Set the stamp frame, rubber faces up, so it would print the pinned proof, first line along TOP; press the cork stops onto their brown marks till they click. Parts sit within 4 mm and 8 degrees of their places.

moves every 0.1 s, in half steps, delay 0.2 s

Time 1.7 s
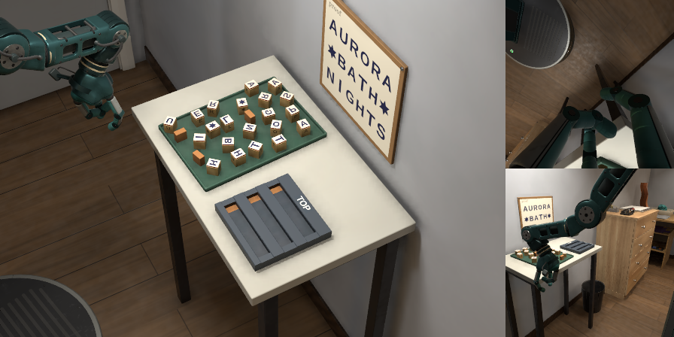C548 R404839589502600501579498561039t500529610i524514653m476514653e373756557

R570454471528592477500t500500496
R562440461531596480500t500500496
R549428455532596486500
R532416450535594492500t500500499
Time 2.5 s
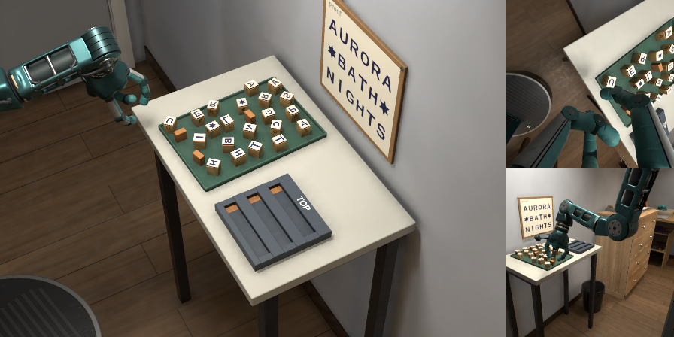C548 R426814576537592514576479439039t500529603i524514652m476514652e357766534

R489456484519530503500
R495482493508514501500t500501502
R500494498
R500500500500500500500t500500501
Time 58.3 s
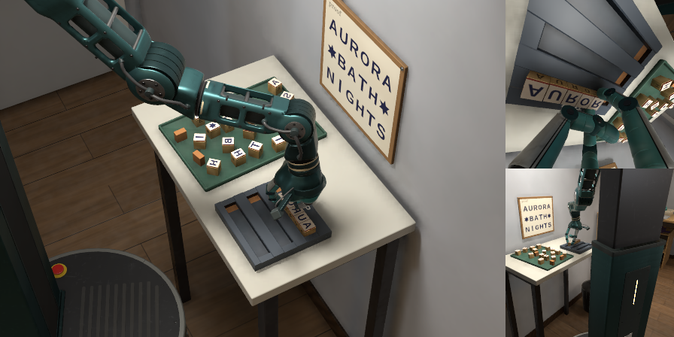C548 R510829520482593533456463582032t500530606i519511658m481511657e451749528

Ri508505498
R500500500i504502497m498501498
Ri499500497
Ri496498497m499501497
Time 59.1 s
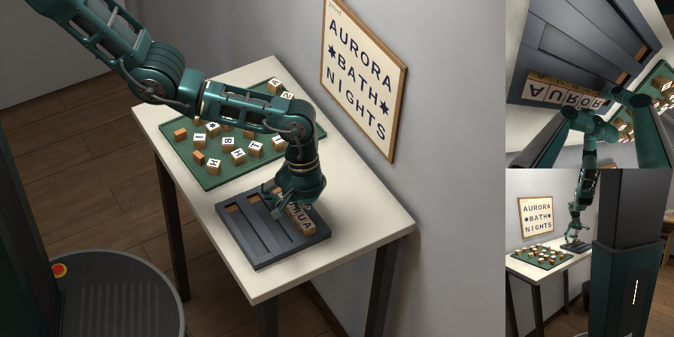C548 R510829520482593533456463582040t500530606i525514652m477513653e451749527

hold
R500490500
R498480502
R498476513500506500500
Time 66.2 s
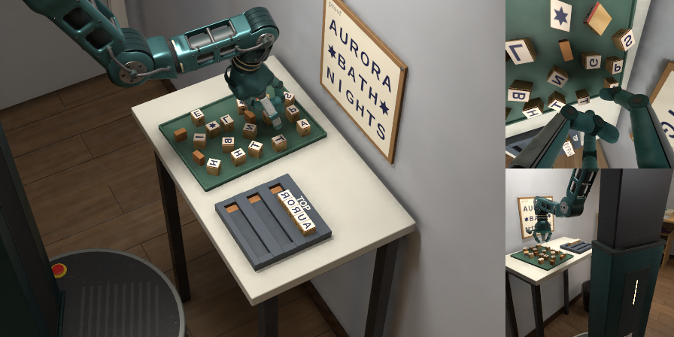C548 R502821572538593496592462490040t500530607i523513652m476514653e434759550

hold
R510504500500488500500
R525510502500474500500
R552518505500448498500
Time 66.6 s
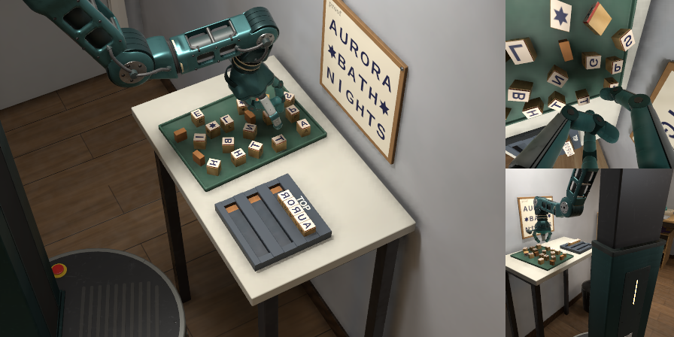C548 R502821572538593496592462490040t500530607i524514652m476514653e434759550

R570524508500430498500
R560520506500440498500
R535512504500460500500
R513504502500480500500
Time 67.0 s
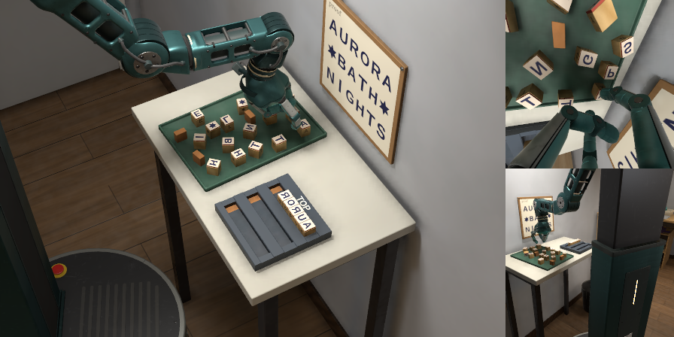C548 R512824573538592510589461522040t500530607i524514652m476514653e444753552

R502498502
hold
hold
hold
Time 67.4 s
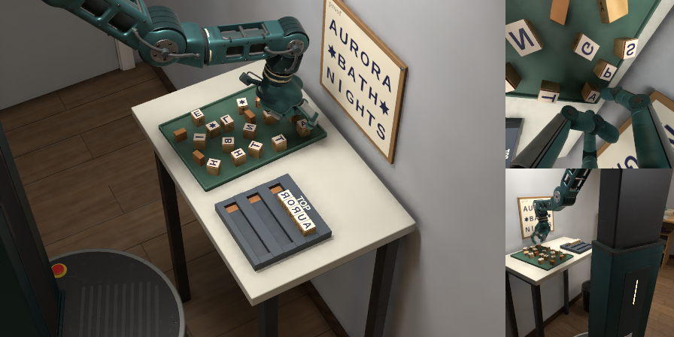C548 R516826574535592517584461539040t500530607i524514652m476514653e450749553

hold
R502502500
hold
hold
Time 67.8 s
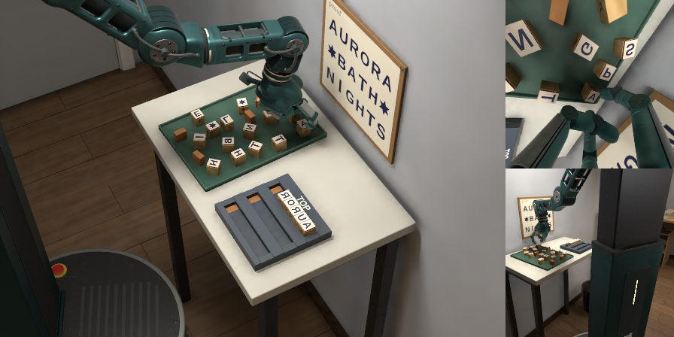C548 R516826574535592517584461538040t500530607i524514652m476514653e450749553

hold
hold
R500510502
R498520502
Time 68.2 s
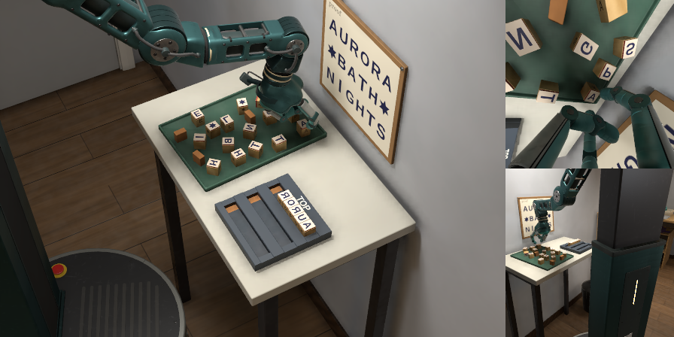C548 R517826574535592517584461538040t500530607i524514652m476514653e450748553

R498520502
R500518500
R500512500
R500508500
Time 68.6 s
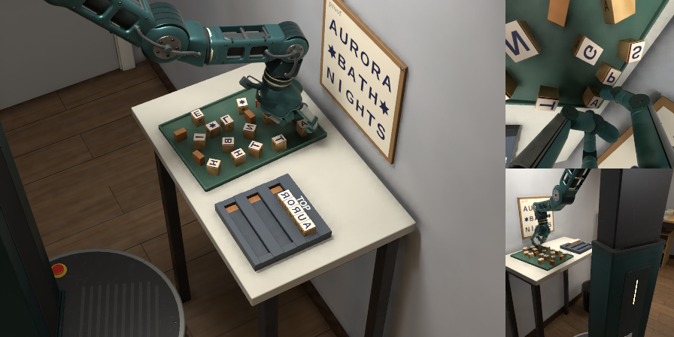C548 R516830575535592517584461538040t500530607i524514652m476514653e452747554

R500504500
hold
hold
hold
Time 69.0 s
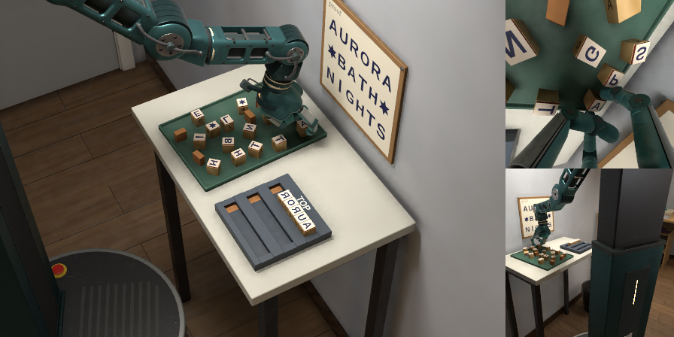C548 R517831575535592517584461538040t500530607i524514652m476514653e452746554

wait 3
R498500498
hold
R500500500
hold
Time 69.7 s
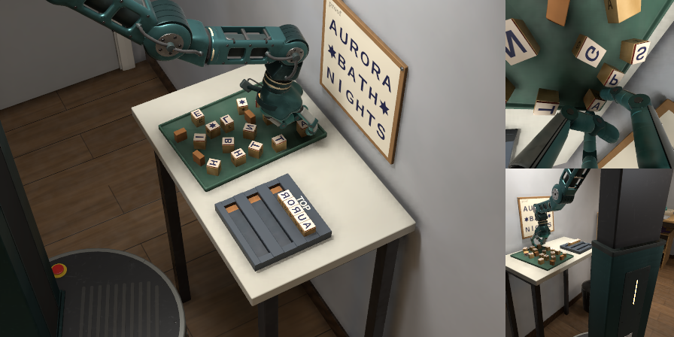C548 R516831574535592517584461538040t500530607i524514652m476514653e452746554

Ri492495502m508495502
hold
Ri491495501m509495500
Ri489493498m512493497
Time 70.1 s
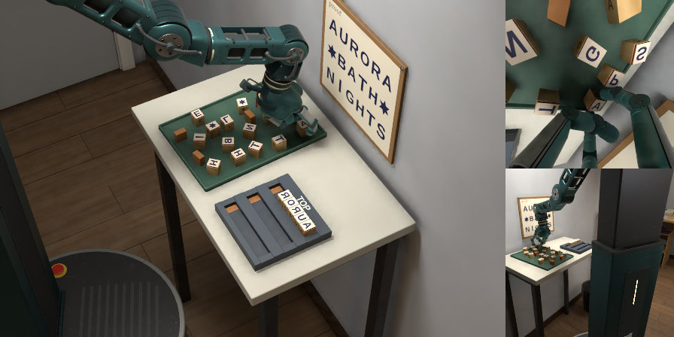C548 R516831574535592517584461538039t500530607i523513653m477513653e452746554

Ri487492496m514492495
hold
hold
R500502500498500500500i487493495
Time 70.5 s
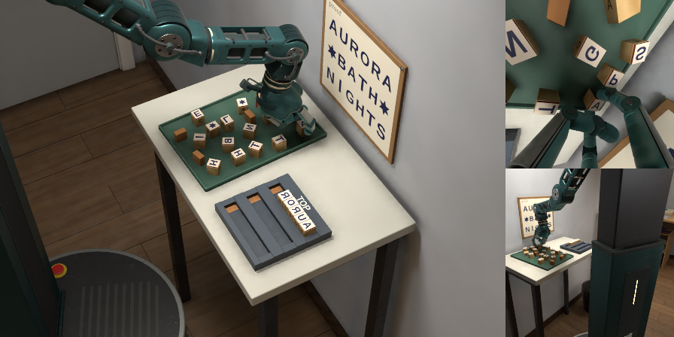C548 R516831574536592517584461538032t500530607i519511656m481511656e452746554

hold
hold
R500492500
R500478498500502500500
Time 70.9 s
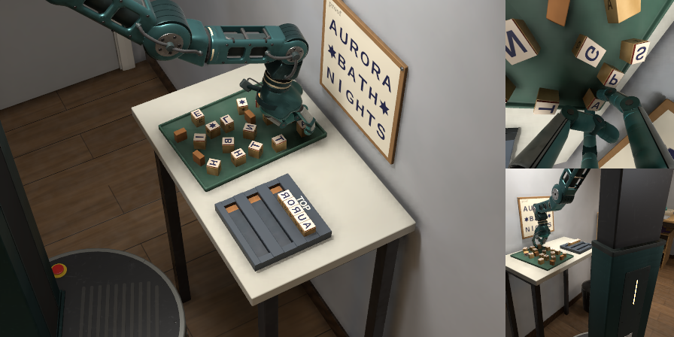C548 R516831575536592516584461539032t500530607i519511656m481511656e452746554

R500464498
R497458492500506500500
R488464478500524500500
R482472456500548500500
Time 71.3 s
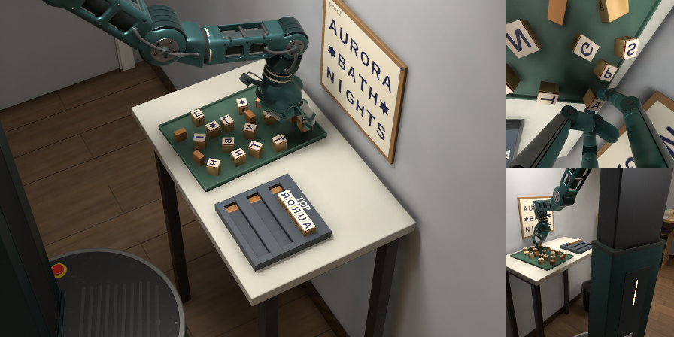C548 R516825574536592516584461537032t500530607i519511656m481511656e450749553

R474486433500572502500
R471496418500588502500
R470502412500594502500
R472500409502596502500
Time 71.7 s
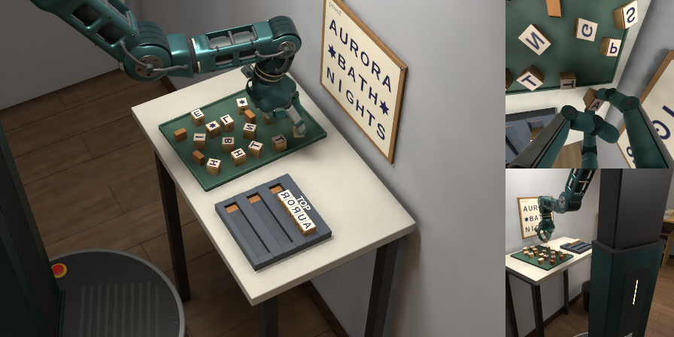C548 R512821563538592500592462500032t500530607i519511656m481511656e443754549

R474500409502598500500
R476500411500594500500
R481502426500576502500
R489504447500554500500
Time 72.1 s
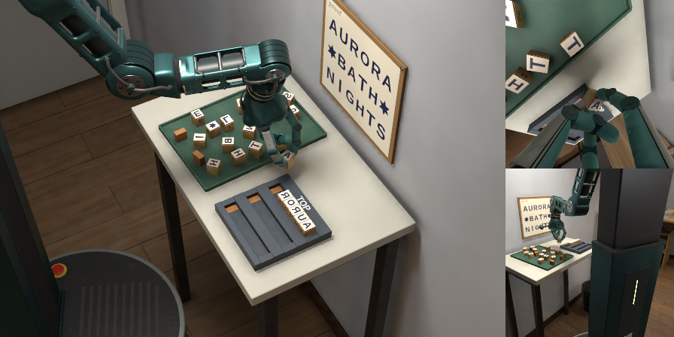C548 R505821540526593473564463433032t500530607i519511656m481511656e435759540

R495512470500530500500
R498520488500512500500
R500522498
R498520500
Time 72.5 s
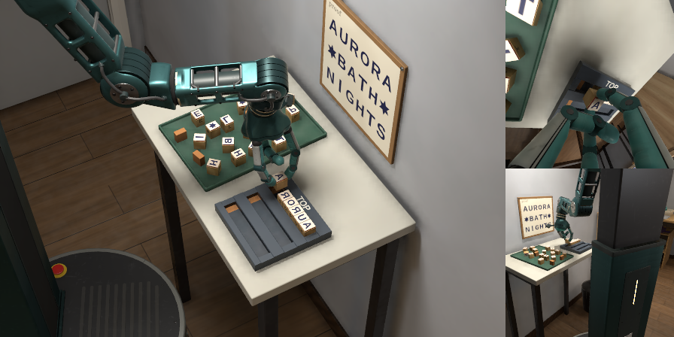C548 R503822532518593468545463418032t500530607i519511656m481511656e435760537

hold
R500504500
hold
hold
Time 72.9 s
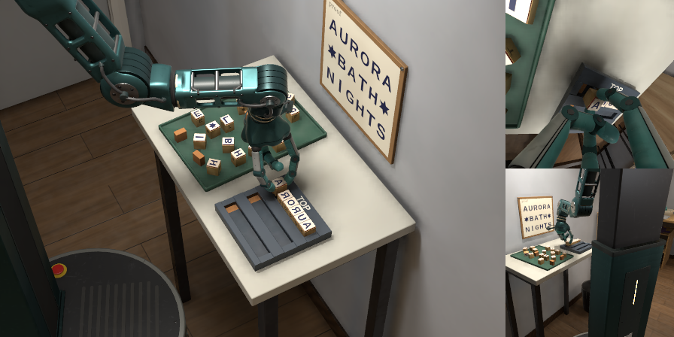C548 R503826532518593468544463418032t500530607i519511656m481511656e435760537

R502502502500500498500
R502506502497500496500
R500510500
R500512498
R501510496
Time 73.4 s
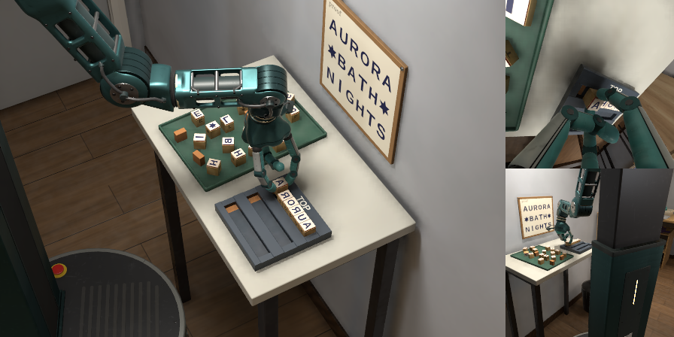C548 R504826532519592467544462419032t500530607i519511656m481511656e435760537

R503510495
R504506497
R502504500
R500502500
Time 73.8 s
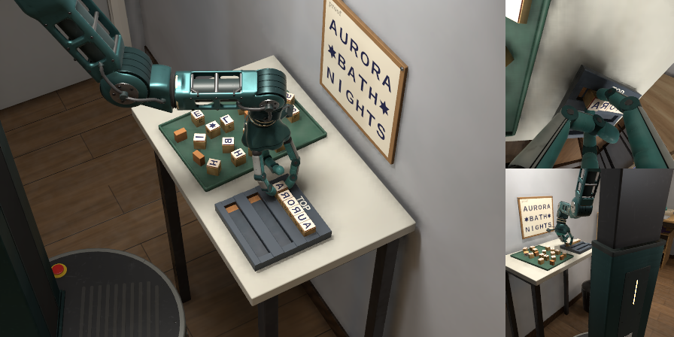C548 R504829532519592467544461419032t500530607i519511656m481511656e435760537

R500502500
hold
hold
hold
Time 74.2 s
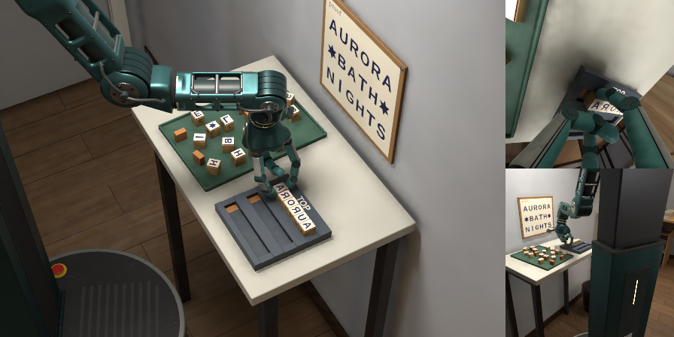C548 R504829531520592467544461419032t500530607i519511656m481511656e435759537

Ri503502500m497502500
Ri505503500m495503500
Ri506503500m494503500
hold
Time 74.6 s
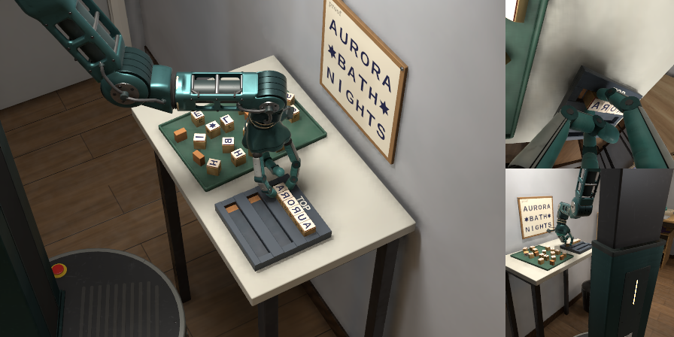C548 R504829531520592467544461419034t500530607i520511656m480512656e435759537

Ri501500499m499500499
Ri499500498m501500498
R500500500i499500497m501499497
hold
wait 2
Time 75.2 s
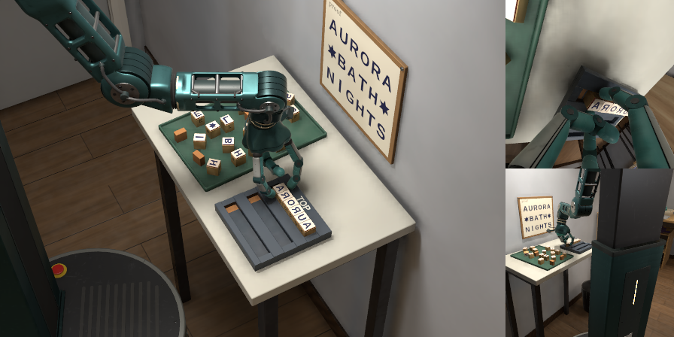C548 R504830531520592467544461419038t500530607i523513654m477513654e435759537

hold
hold
R500492500
R498482500
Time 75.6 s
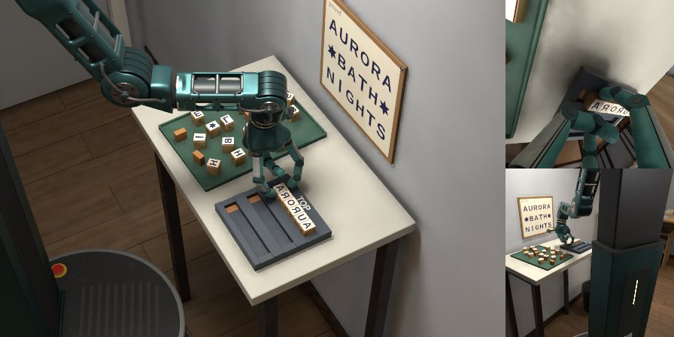C548 R504830531520592467544461419039t500530607i523513653m477513653e435759537

R493476507500494500500
R485474517498484500500
R465482534498462498500
R447492554496440499500
